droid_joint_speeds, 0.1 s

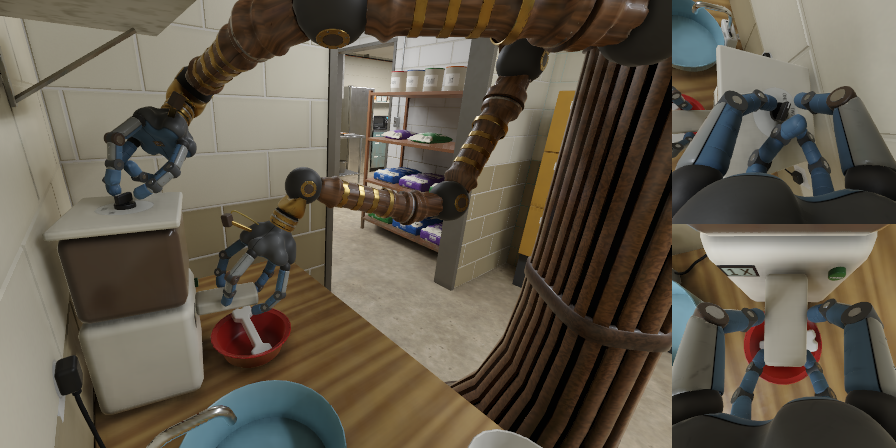R joints -50 30 20 77 -7 -73 132, 738 250 153, 44 31 -84, -12 -91 -40, 80, tips 0 -50 179, 56 1 179, 1 49 180, -47 -1 179. L joints 16 92 -110 55 62 -102 -58, 894 333 407, 7 76 -65, 6 64 76, 0, tips 0 33 179, 27 0 179, 0 22 138, -28 0 178. Torso joints 513. Camera 442 827 557, 14 -93 -35, -99 -16 3

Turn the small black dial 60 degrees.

[0.00, 0.00, 0.00, 0.00, 0.00, 0.00, 0.00, 0.68, 0.000, 0.021, -0.010, -0.028, -0.004, -0.010, 0.002, -0.030, -0.014, 0.030, 0.003, -0.009, 0.04, -0.01, 0.00, 0.02, -0.02, 0.02, -0.01, 1.00, 0.000, 0.000, 0.000, 0.000, 0.000, 0.000, 0.000, 0.000, 0.000, 0.000, 0.000, 0.000, -0.001]
